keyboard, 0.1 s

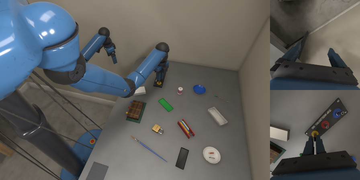R 124 769 768, 0 100 0, 80 0 60, 13. L -214 777 1003, 8 99 9, -50 -4 87, 94. Base. Camera 834, -4 76 65, 100 5 0

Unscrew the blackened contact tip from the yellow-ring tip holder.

R> e12
